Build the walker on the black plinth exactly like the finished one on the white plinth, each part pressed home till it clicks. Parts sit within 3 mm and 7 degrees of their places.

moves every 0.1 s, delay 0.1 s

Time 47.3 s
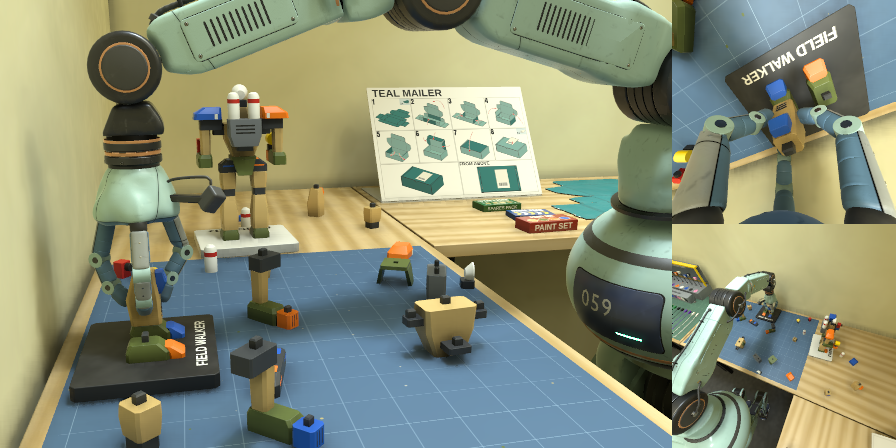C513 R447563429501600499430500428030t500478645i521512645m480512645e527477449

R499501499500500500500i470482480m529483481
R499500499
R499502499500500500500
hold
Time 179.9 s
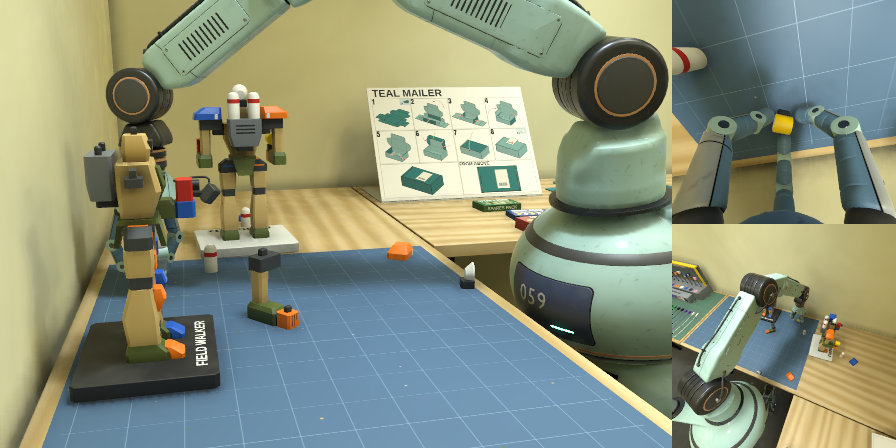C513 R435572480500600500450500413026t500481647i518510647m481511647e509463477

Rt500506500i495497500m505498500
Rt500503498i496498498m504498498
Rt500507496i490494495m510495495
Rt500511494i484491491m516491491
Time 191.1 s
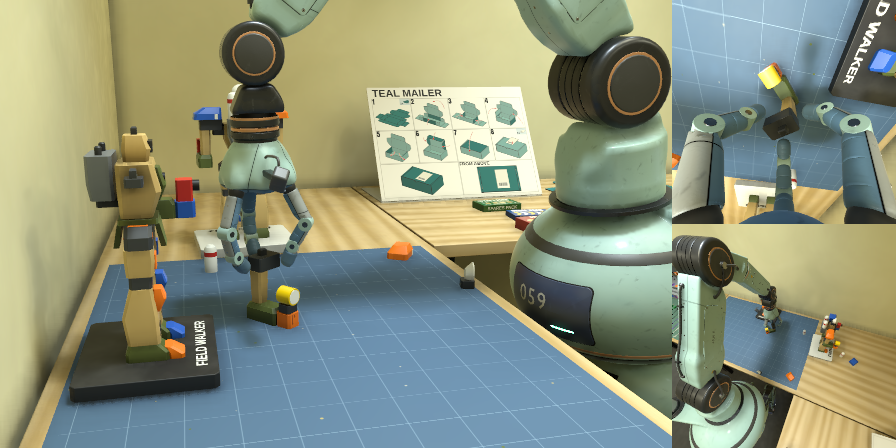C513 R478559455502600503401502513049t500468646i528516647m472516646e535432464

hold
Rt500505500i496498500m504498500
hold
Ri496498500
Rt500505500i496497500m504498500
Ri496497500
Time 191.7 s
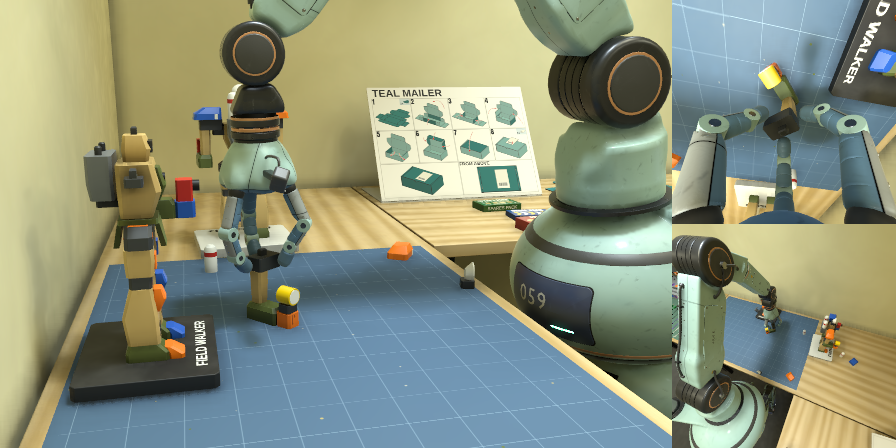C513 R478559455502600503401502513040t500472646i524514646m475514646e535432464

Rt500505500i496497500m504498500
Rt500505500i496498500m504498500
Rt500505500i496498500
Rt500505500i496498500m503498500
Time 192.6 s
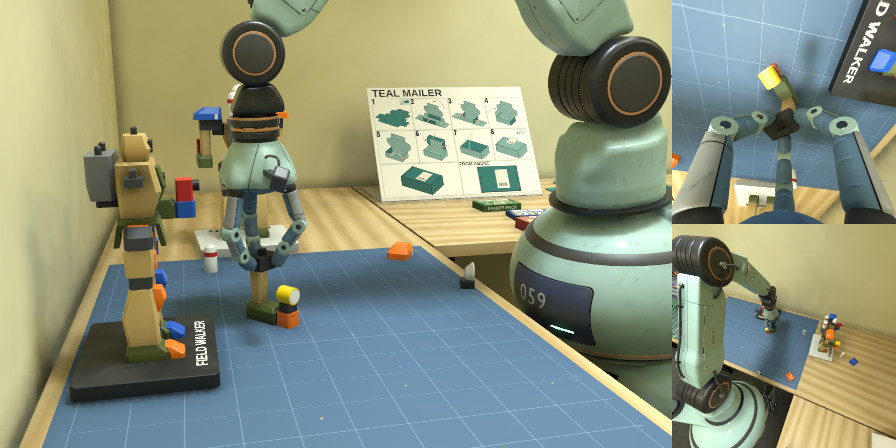C513 R478559455502600503401502513025t500481646i518510646m481511646e535432464

R500497500m508495496
R500491500
R502480498
R505468494500499500500
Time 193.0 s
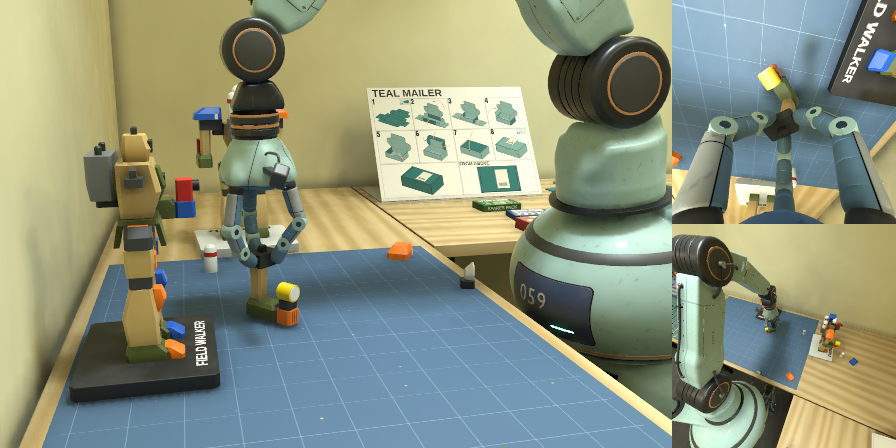C513 R478554455502600503401502513025t500481646i517510646m482511646e537430464

R510459487500496500500
R516454479500494499500
R521454470500492499500t500508496i490494495m510493495
R522458464499490500500t500509496i489493495m511493495
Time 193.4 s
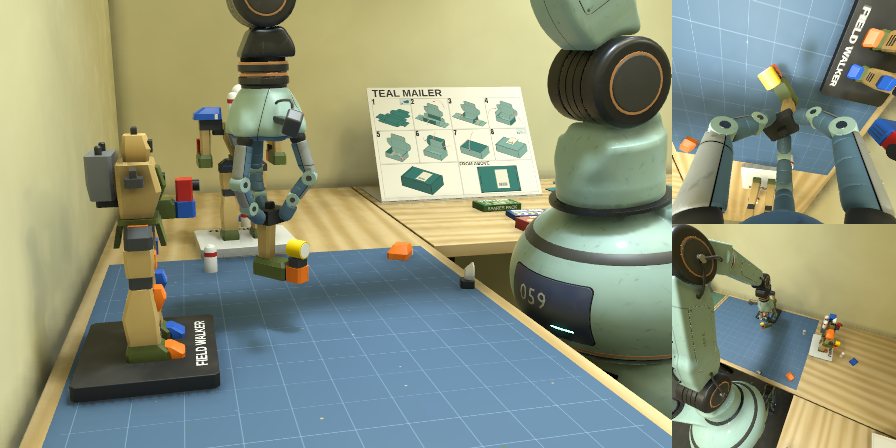C513 R483537448502600503400502507025t500481646i517510646m482511646e551422464

R520463458499487500500t500510495i488493494m512492494
R516467453500484499500
R507471450500481499500
R495477450499479499500
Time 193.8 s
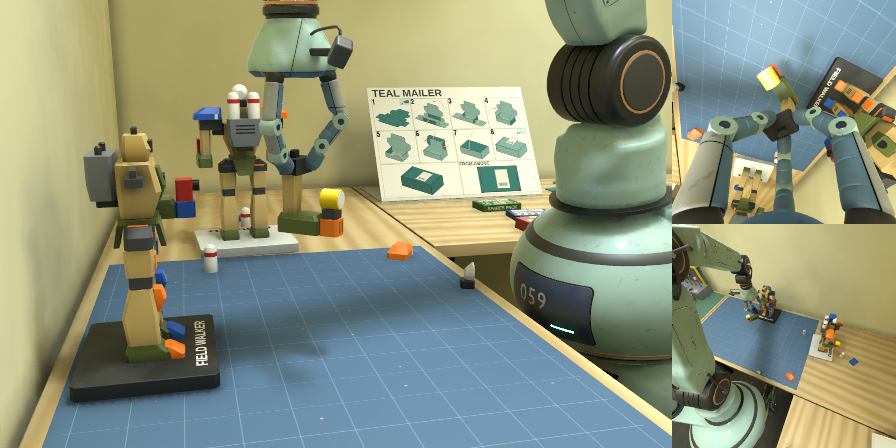C513 R491521429501600504401502485024t500481646i517510646m482511646e558419461

R480483455499478499500
R464489462500477500500
R452495471500478500500
R446500482499481500500
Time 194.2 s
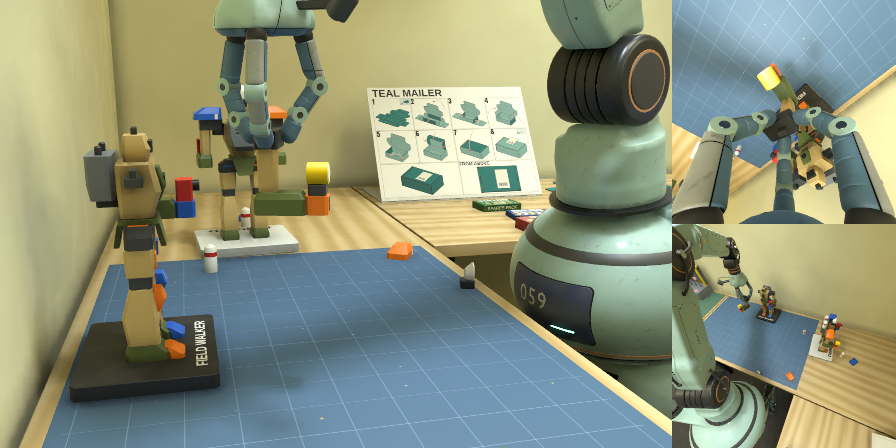C513 R479514410501600504412502452024t500481646i517510646m482511646e546428452

R446503490499484500500
R451505496500488501500
R462507500500492501500
R476506501499495501500
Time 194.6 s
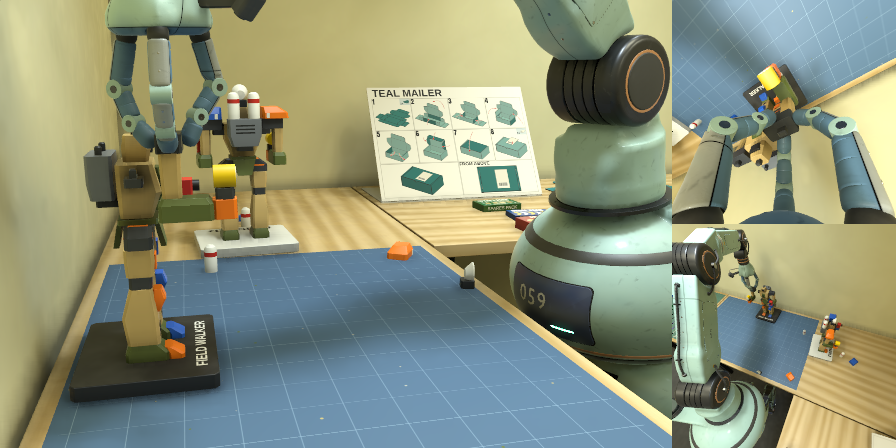C513 R457516406501600504425503434024t500481646i517510646m482511646e531443446

R488504501
hold
hold
R500500500
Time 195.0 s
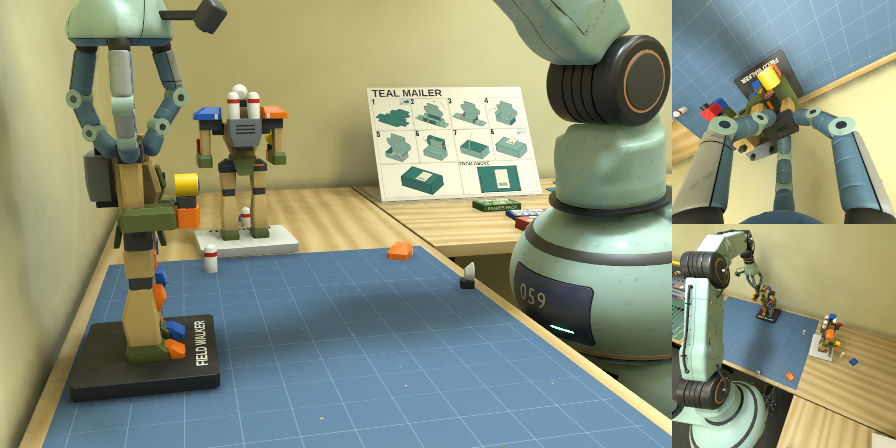C513 R452518407500600503427502432024t500481646i517510646m482511646e529445446

hold
hold
R500502500501500501500
R500504500
R500505499500500501500
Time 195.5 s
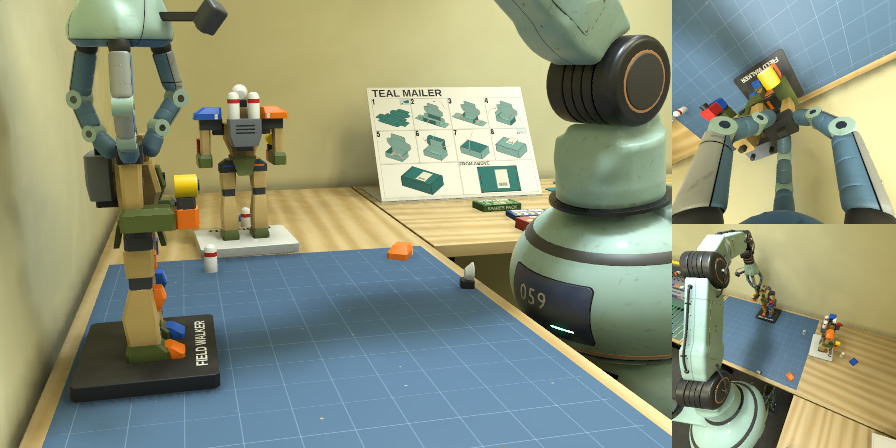C513 R452519407499600504427502432024t500481646i517510646m482511646e529445445

R500505500
R500505500
R500505500
hold
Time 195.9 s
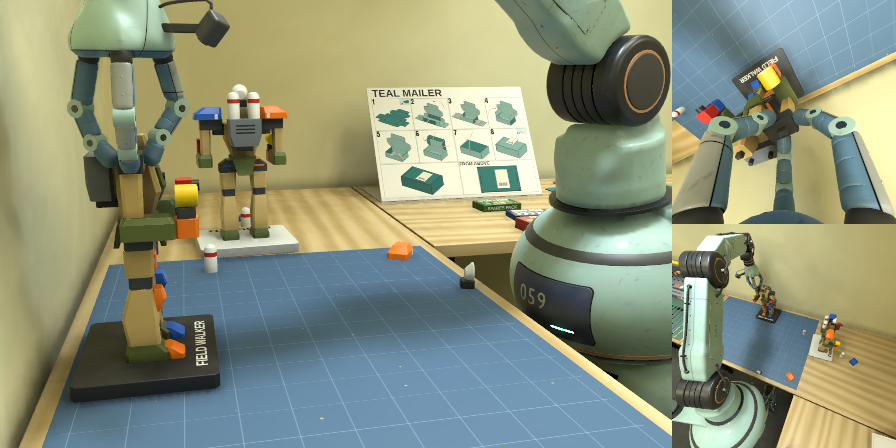C513 R452521407498600504427501432024t500481646i517510646m482511646e529445445

hold
hold
Rt500505498i494496497m506495497
R500499500t500501500i499500500m501500500
Rt500498500i502501500m498501500
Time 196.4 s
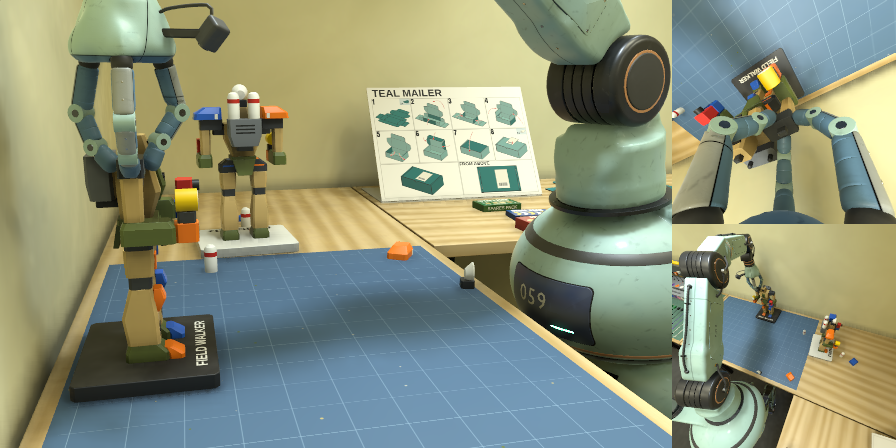C513 R452521407498600504427501432025t500480646i517510646m481511646e529445445

Rt500497500i503502500m498502500
hold
hold
Rm500499500
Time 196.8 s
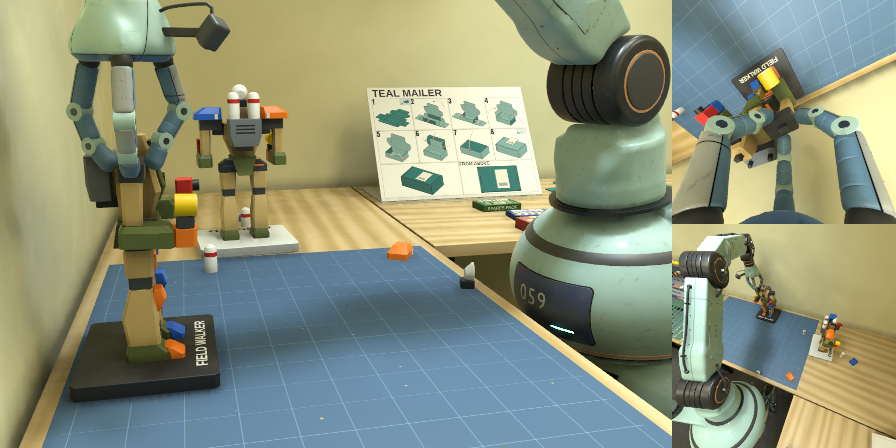C513 R452521407498600504427501432031t500477646i520512646m479513646e529445445

R500499500
Rm501499500
R500499500
R500496500
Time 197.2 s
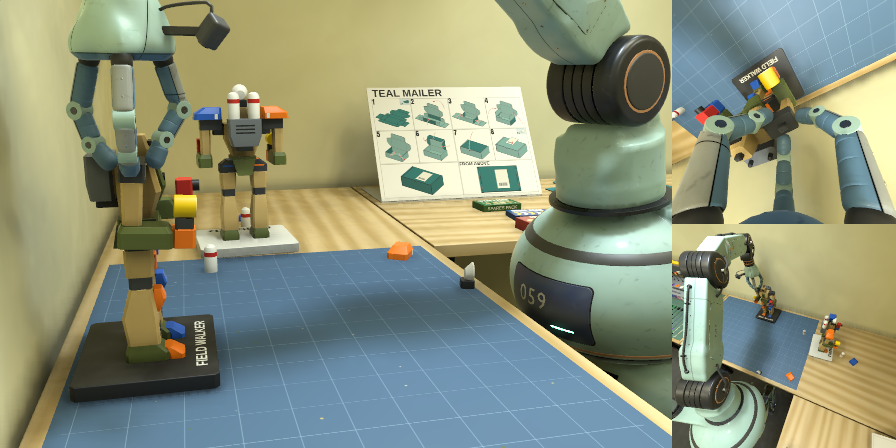C513 R452521407498600504427501432031t500477646i520512646m480512646e529445445

R500490500
R500486500
R500486500t500499500i501500500m499501500
R500489500t500498500
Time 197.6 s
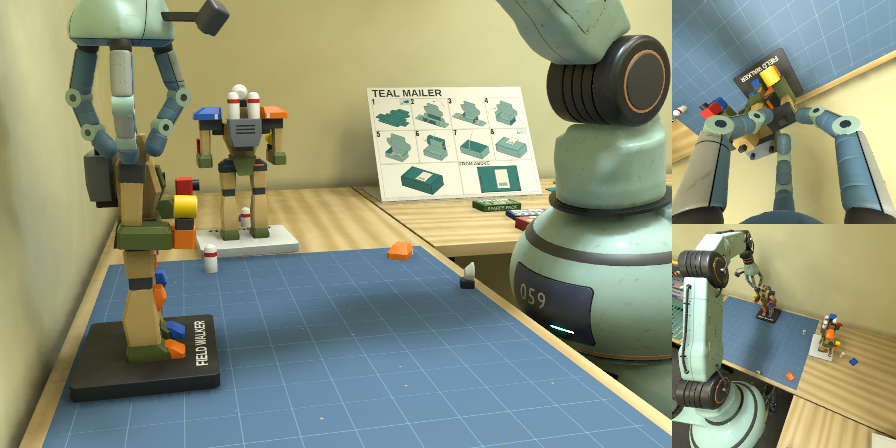C513 R452516407498600504427501432030t500477646i520512646m480512646e529444446

hold
Ri501501501
Rm499500501
hold
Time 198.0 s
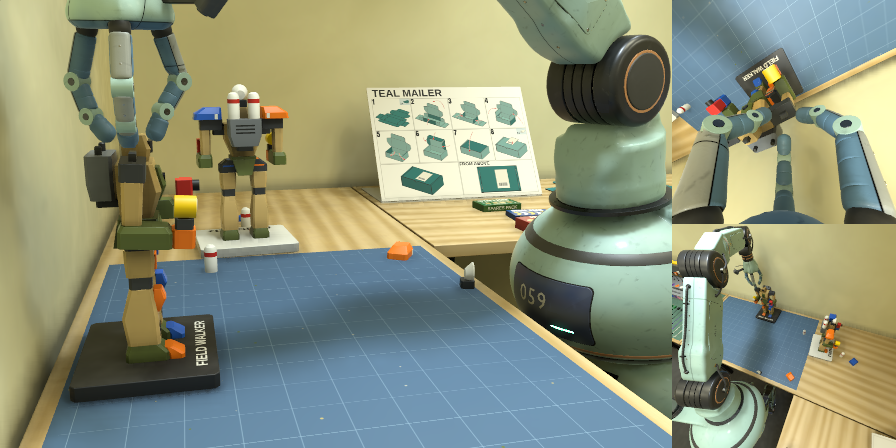C513 R452514407498600504427501432034t500475646i522513647m478512646e529444446

R500500501500497500500t500504500i496497500m503498500
R499500502500490500500i495497500m505497500
R499500503500479499500i495497500
R499500504501468498500t500504500i495497500m504498500
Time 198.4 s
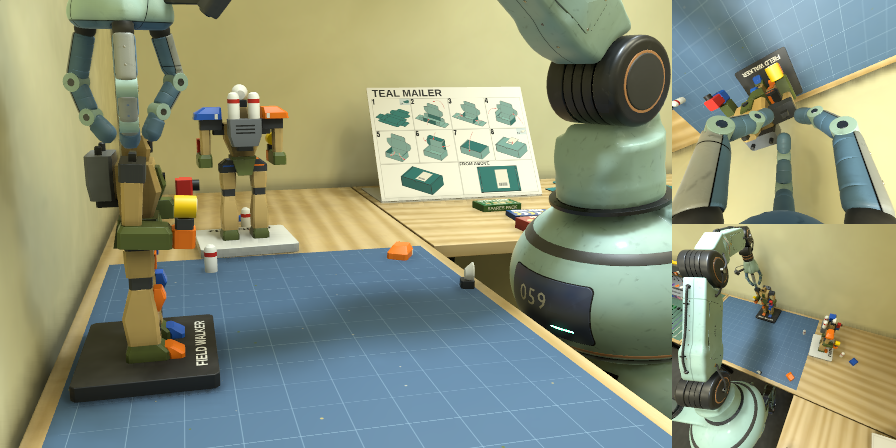C513 R452514408499600503444502417025t500479646i517510647m482510647e529444446

R498500505501461499500t500504501i495497500m505497500
R498500505501458499500i495497500
R498500506501458498500t500505500i495497500m505497500
R498500506501457498500t500506500i495497500m505497500
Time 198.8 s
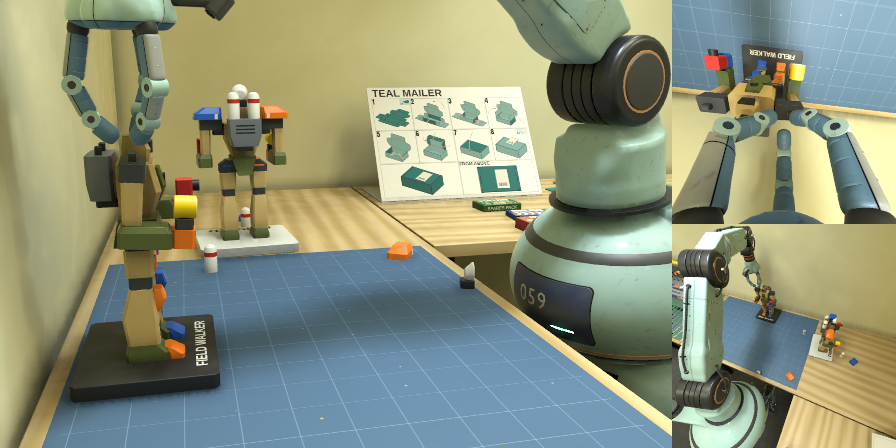C513 R451514410499600504505504400013t500484647i512507647m487507647e529444447

R498502505501461499500t500506500i495497500m505497500
R499504504501468499500t500505500i494497500m505497500
R499506502501478499500t500506500i494497500m505497500
R499506501500489500500t500506499i495497499m505497499
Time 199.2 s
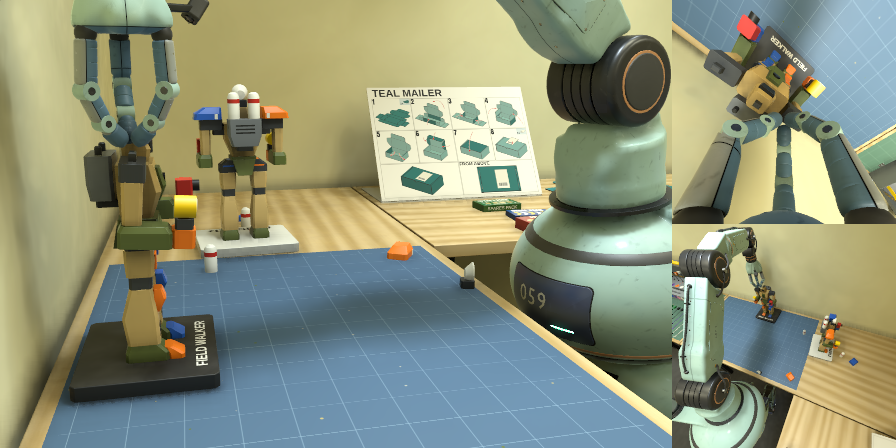C513 R451515412499600504544504410002t500490647i507504648m492504647e529444448

R500505500t500506500
Rt500505498i493496496m507496497
hold
Rt500505497m507496496
hold
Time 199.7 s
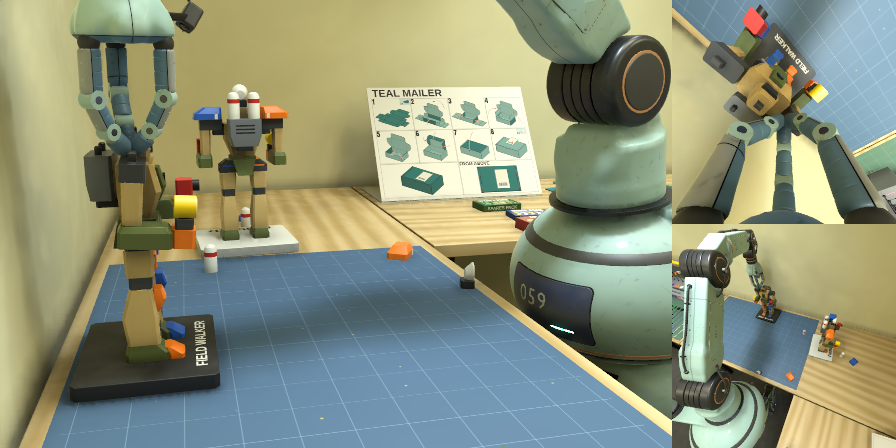C513 R451517412498600504546504411000t500493647i506504648m494504647e529444448

R500501500i493496496
R500504501
R499507502
R499507502
R500509501
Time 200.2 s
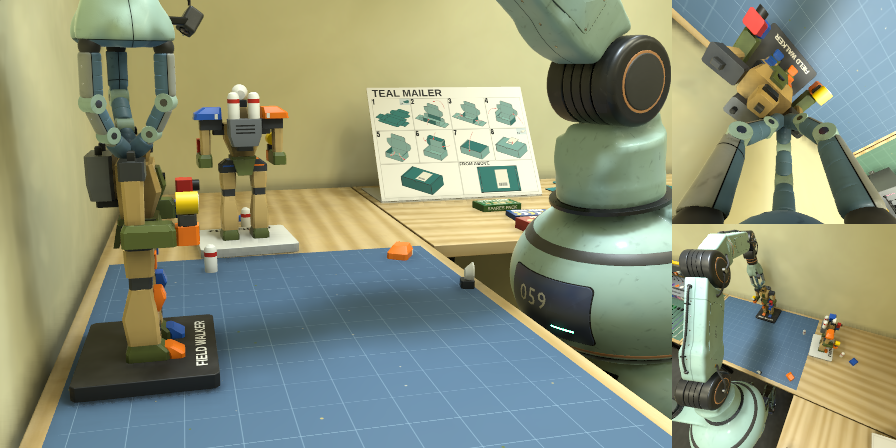C513 R451518412498600503546504411000t500493647i505503647m493504647e529444448

R499511502m507496497
R499512502t500504497
R499512502m506496497
R499513502t500504498i494496497
R499514502t500504498i495497497
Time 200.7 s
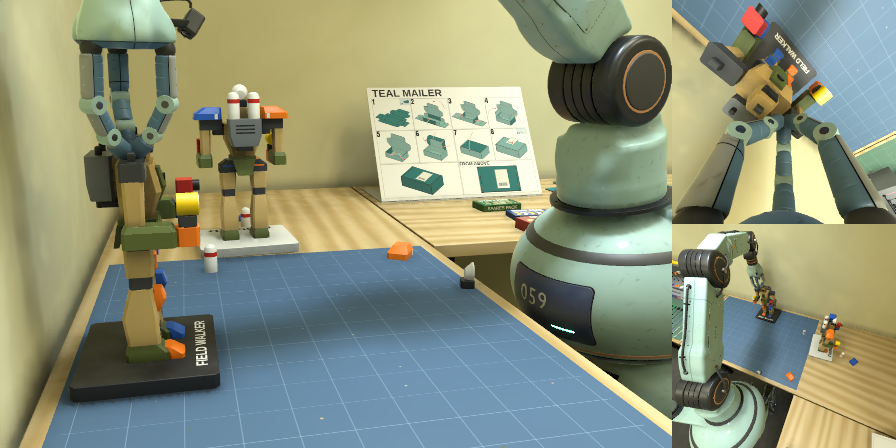C513 R451518412497600503546504411000t500492647i505503646m493503646e529443448

hold
R498514503
hold
Rm505496498
Rt500503498
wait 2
R499499500t500502498i496497498m504497498
R500497500t500499499i500500499m500499499
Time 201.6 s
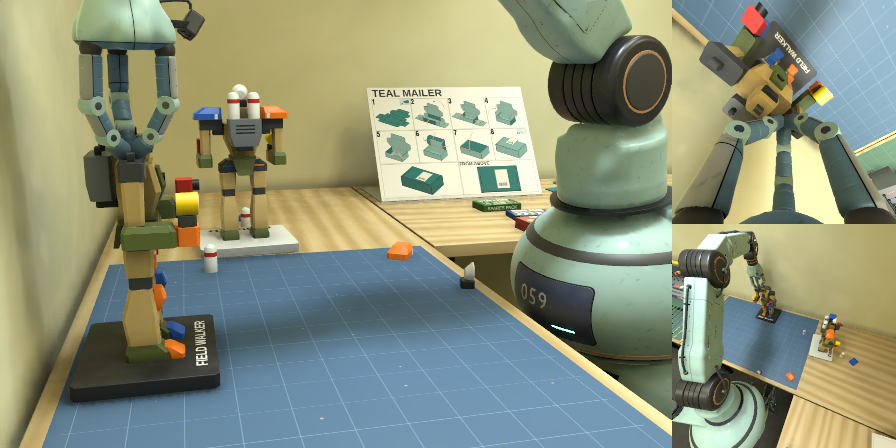C513 R451518412498600503546504411000t500492646i506504647m493503647e529444448

R500493499t500495500i505503500m496502500
R501487501t500495500i506504500m494503500
R499483507500502500500
R495481515500505500500m497502500
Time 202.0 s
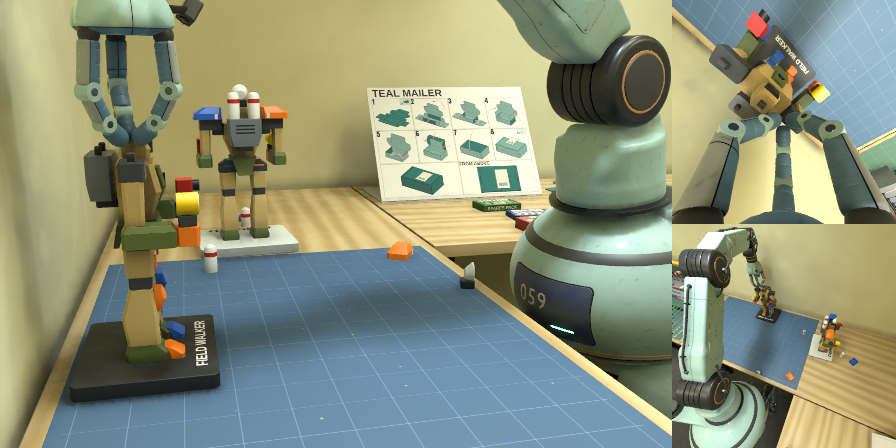C513 R450513413498600504545504411010t500487646i511506646m488505646e529443449

R491479530500509500500m499501500
R489480543500513500500m501500500
R489483552499516500500m501500500
R490486555499517500500i499499500
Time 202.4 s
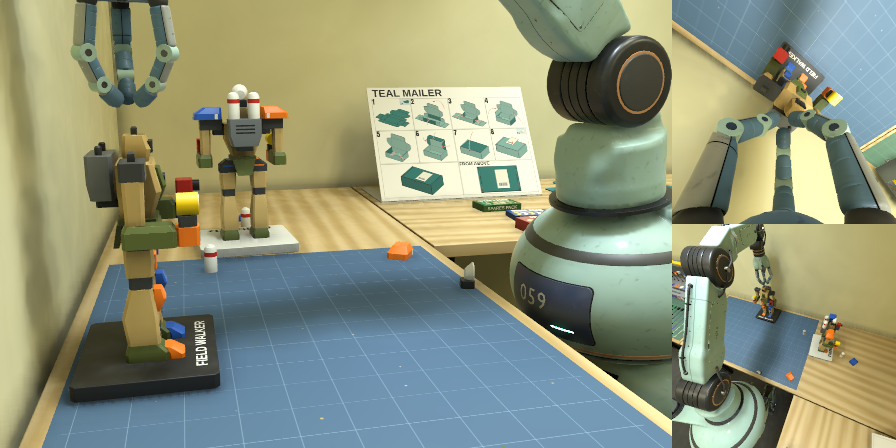C513 R446504434499600503524503403012t500486646i512507647m488506646e529440457

R491488557500518500500t500501500m501500500
R491490557500518500500
R492491559500519500500
R494492558500518500500
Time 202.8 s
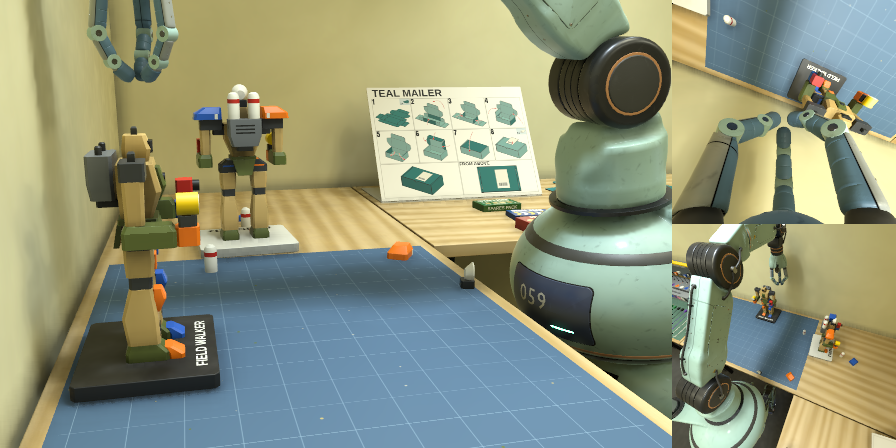C513 R442499459500600502496502400010t500487646i511506647m489506646e529437467

R495494558500518500500
R496495558500519500500
R497497559500519500500t500500501
R498498559500518500500
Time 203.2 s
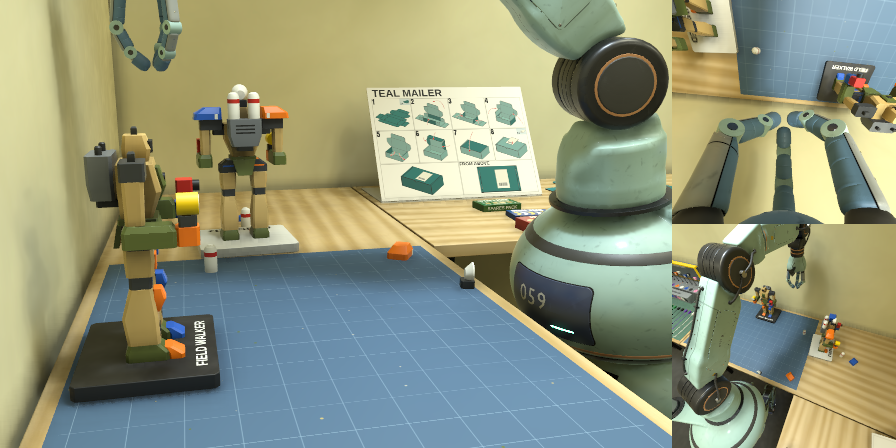C513 R441497485500600501468501405010t500487646i511506647m489506646e528436477

R499499559500518500500
R501501560500519500500
R502502560500519500500
R502504558500519500500
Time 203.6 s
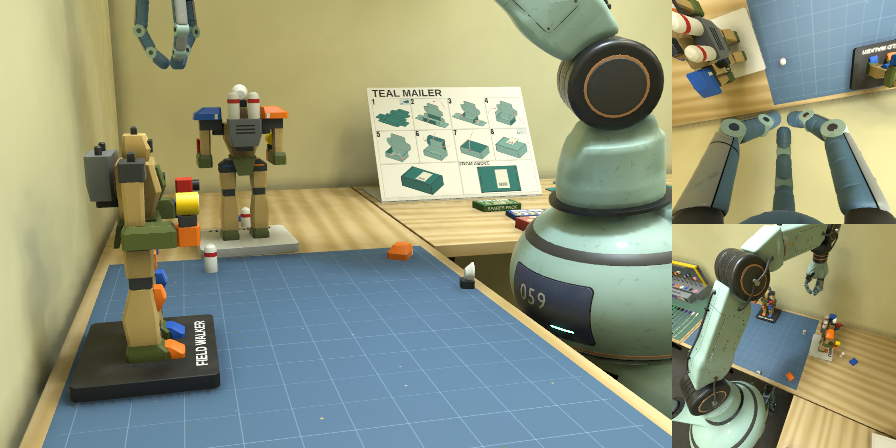C513 R442498511500600500443500418010t500487647i511506647m489506646e526439489

R503505559500519500500
R505507559500518500500
R506509558500518500500
R506511557500518500500
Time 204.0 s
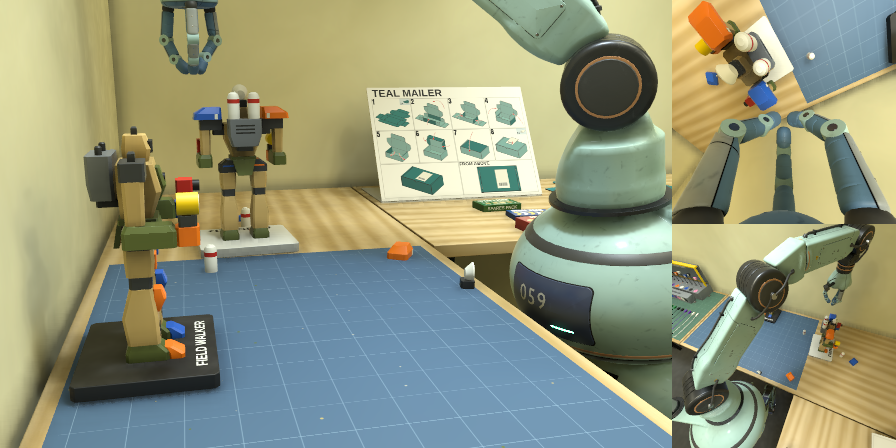C513 R445501537500600499422500438010t500487647i511506647m489506646e524444501

R507514556501518500500
R508517556501518499500
R510520555500518499500
R510523553500517500500
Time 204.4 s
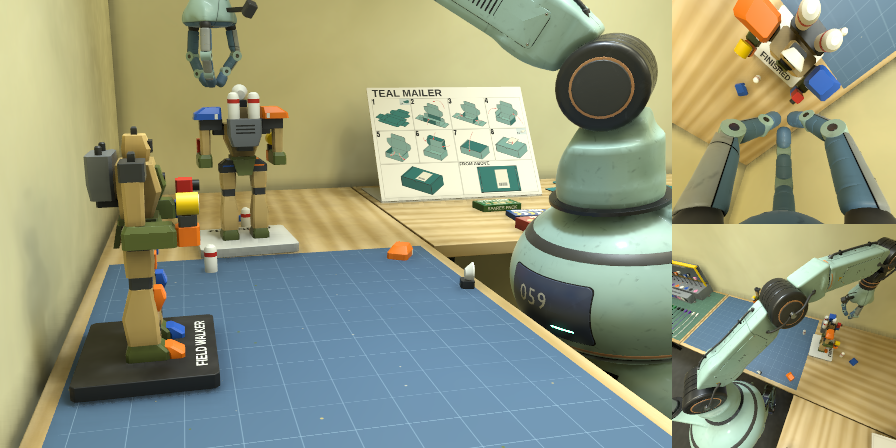C513 R449509562501600499408501461010t500487647i511506647m489506646e522454516

R510526551500516500500
R511531549500515500500
R511538545500514500500
R510541539501513500500
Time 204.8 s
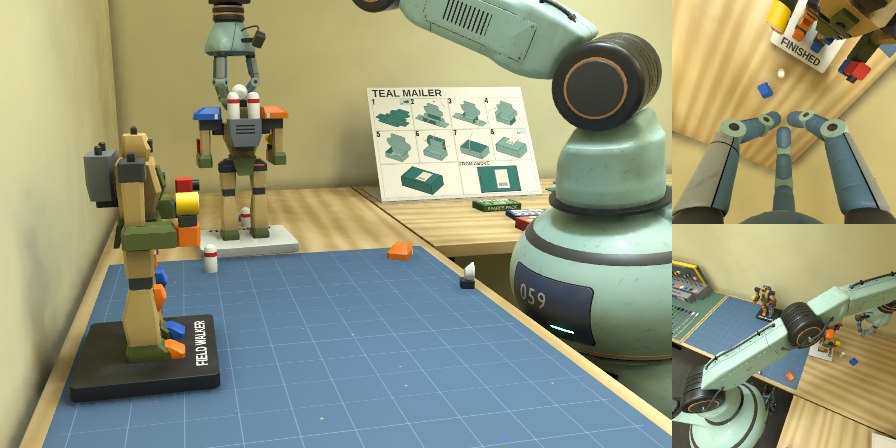C513 R453521580501600498402501480010t500487647i511506647m489506646e522468529

R509547532501511500500
R507551526500508500500
R505554517500505500500
R503557511501503501500
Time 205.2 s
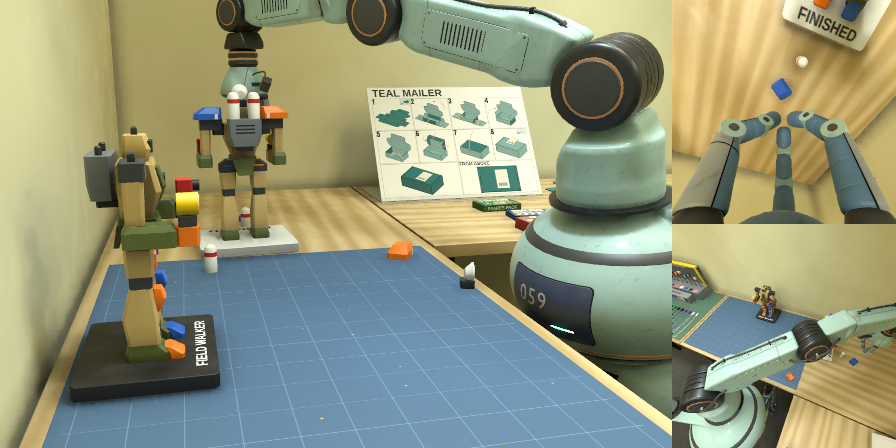C513 R457544592501600498400501494010t500487647i511506647m489506646e522479536

R501549505
R500542501500501500500
R499529500
R499518500
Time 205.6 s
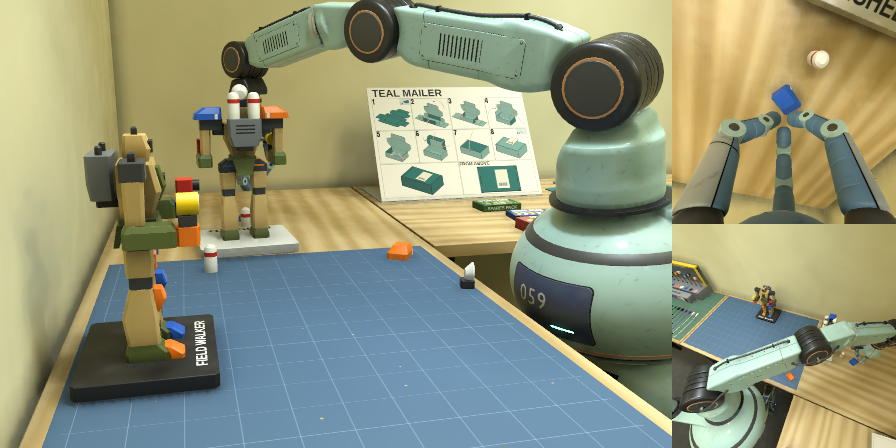C513 R457563593501600498400501495010t500487647i511506647m489506646e521485537

R500508500
hold
R500500500
hold
Rt500494500i505503500m495503500
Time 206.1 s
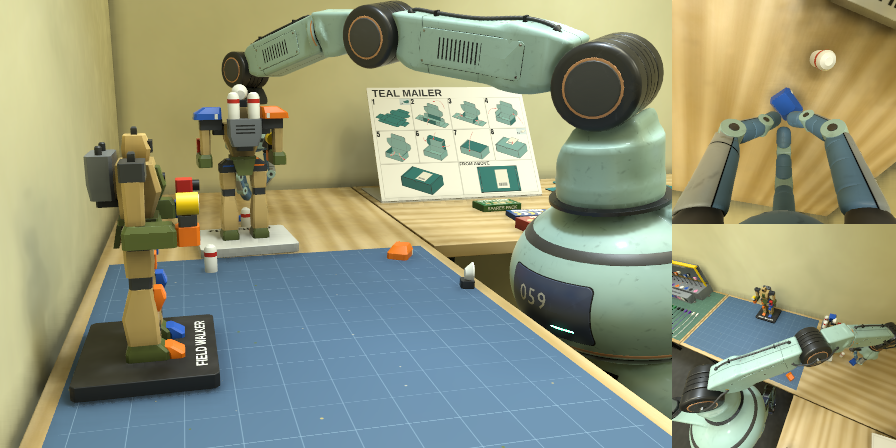C513 R458565593501600498400501495010t500487647i511506647m489506646e521486537

Rt500482500i515509500m485509500
Rt500477499i520512500m480512500
hold
Rt500491500m490506500
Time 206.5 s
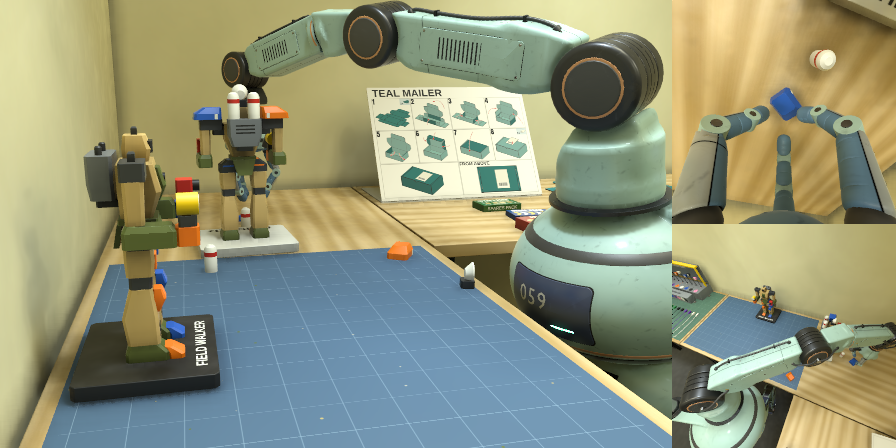C513 R458564593501600498400501495053t500465646i529517647m471517646e521486537

hold
R500501500i502501500
R500506500501500500500
R501512500
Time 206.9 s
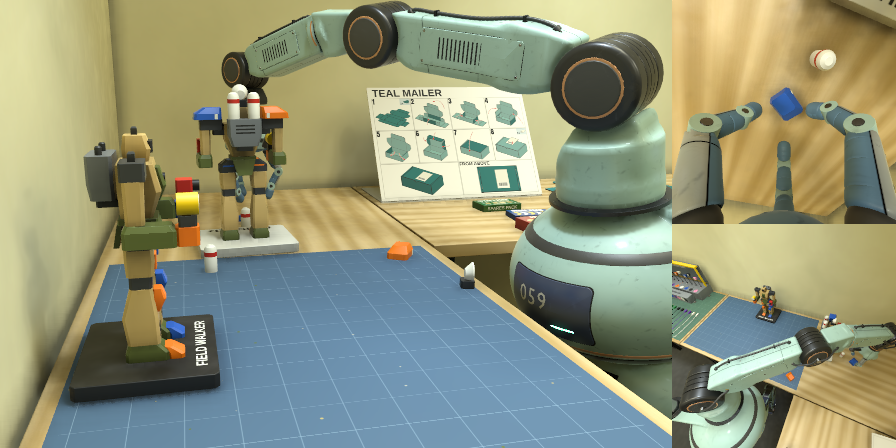C513 R458566593501600499400501495058t500463647i532519647m468518646e521486537

R500517499501500501500
R500521499501500501500
R500519500
R500514501
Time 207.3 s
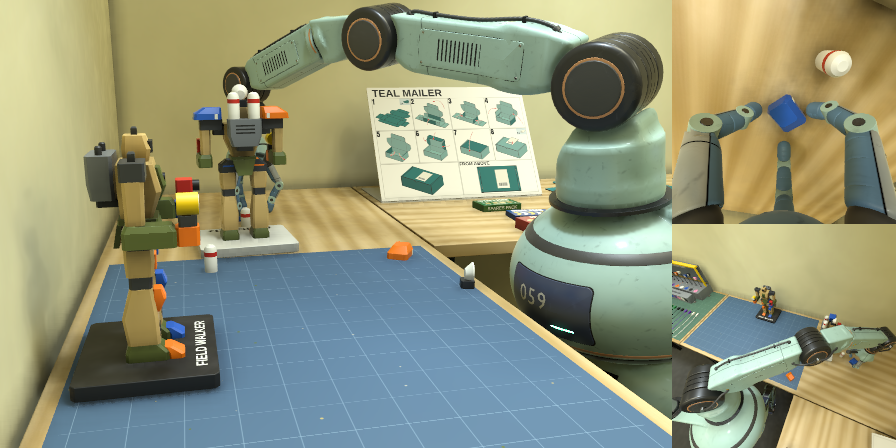C513 R458574593500600500400500495058t500463647i532519647m468518646e520488537

R500507500
hold
R500500500
hold
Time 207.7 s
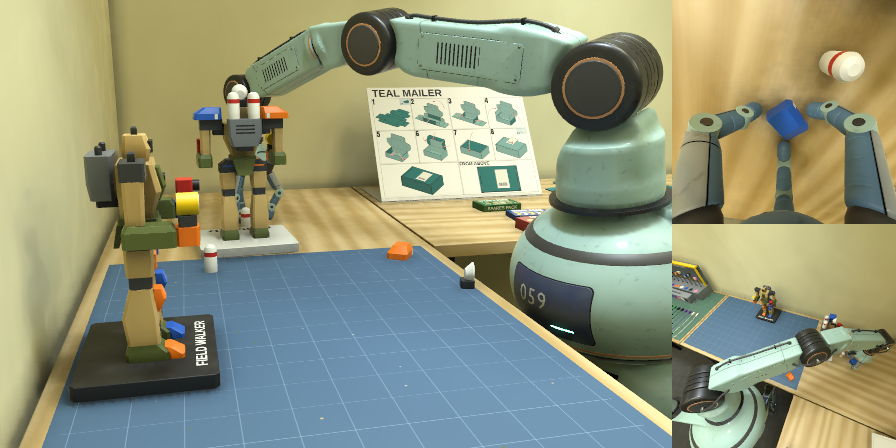C513 R458576593500600500400500495058t500463647i532519647m468518646e520489537

Rt500506500i496497500m504498500
hold
Rt500506500m504498500
Rt500506500i496498500m504498500
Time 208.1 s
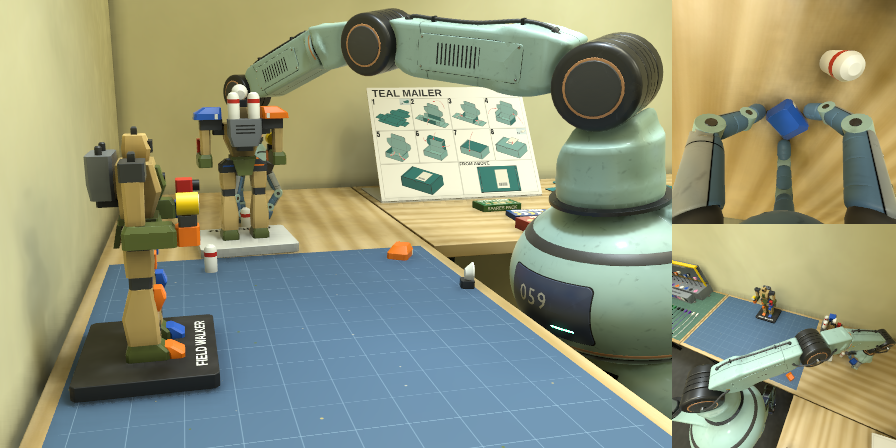C513 R458576593500600500400500495048t500469647i528516647m472516646e520489537

Rt500506500i496498500m504498500
Rt500506500i496498500m504498500
Rt500502499i499499500m501499500
Rt500504498i495497498m505497498
Rt500508496i490494496m509494496
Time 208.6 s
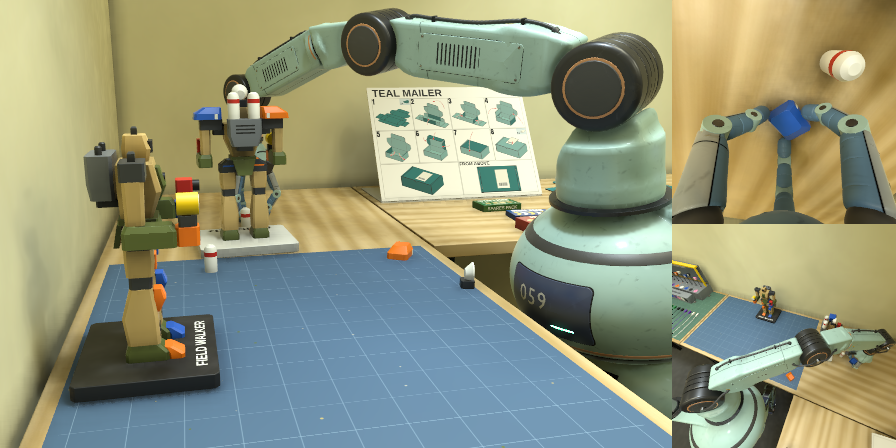C513 R458575593500600500400500495044t500473647i527516647m473516647e520489537

Rt500510496i488493495m511493495
R500499500t500509497m511494496
R500494500
R500486500t500503500i489496497m509498498
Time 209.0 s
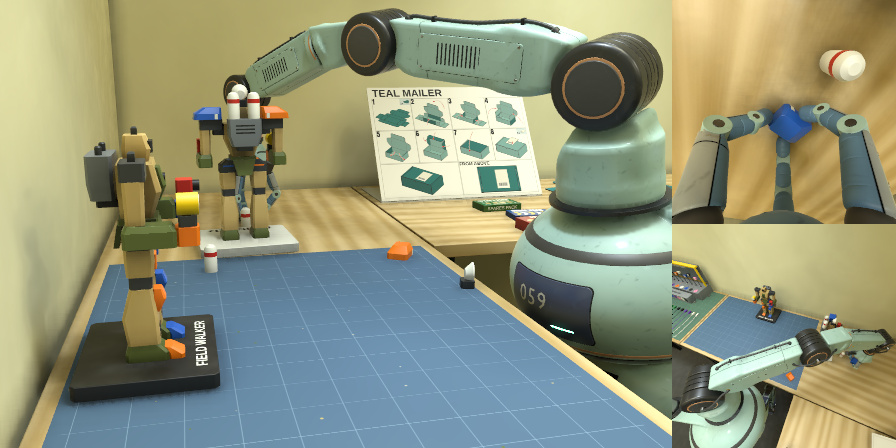C513 R458575593500600500400500495035t500479645i525513645m476512645e520488537

R500472500t500501500i491497498m507499499
R500458499t501500500i493499498m506501499
R499448496500501500500
R498443493
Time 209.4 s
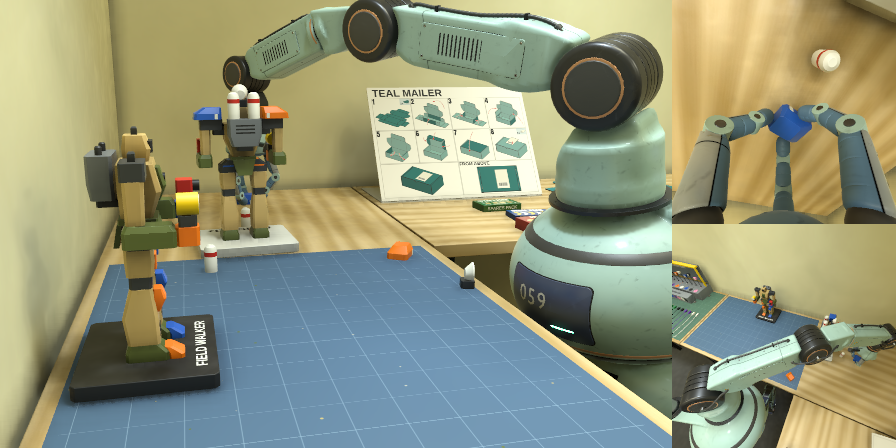C513 R458561593500600500400500495035t500478645i525513646m476513646e521479535

R496441489500502500500i492499498m507499498
R494441484500503500500t500501499i491499497m508498497
R492444478500504499500t500502499i490498497m509498497
R490446473500505499500t500503499i489498496m511497496
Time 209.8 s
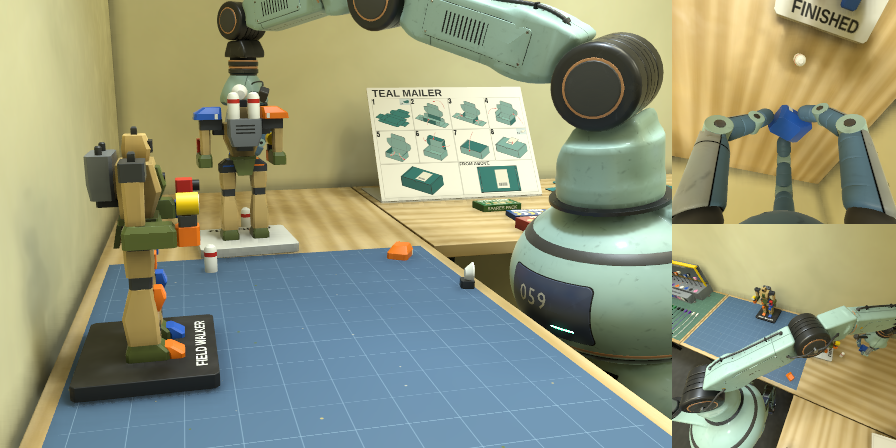C513 R455535587499600501400499499035t500478645i524513646m476513646e522468530

R489450468500505500500i488498496
R489453463499506500500
R489459458499508500500
R488463453500508500500m511498496
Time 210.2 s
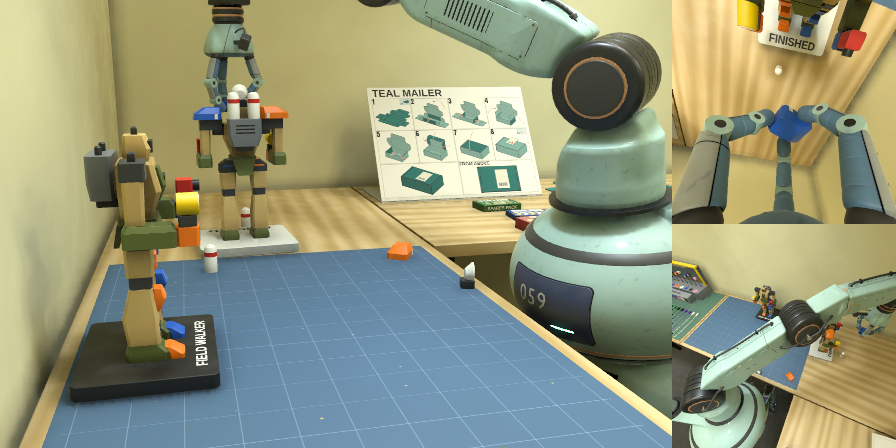C513 R449511570500600501401500510034t500479645i524513646m476513645e521460522

R488468449500509500500t500501500
R489472446499509500500i488498496
R490477445499509500500
R491482444500510499500
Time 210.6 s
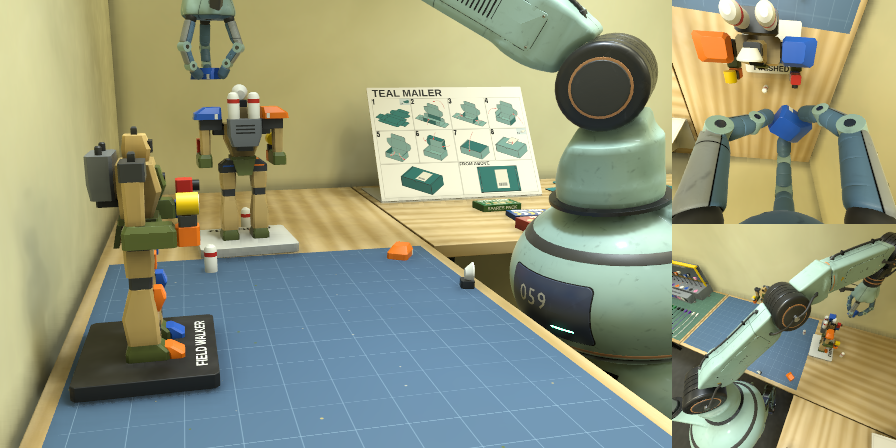C513 R445499549500600501402499522035t500478645i524513646m477513645e521451509

R491486441500511500500
R492489439499511500500i487499496
R495492439499510500500m512498496
R496496440499510500500t500501500
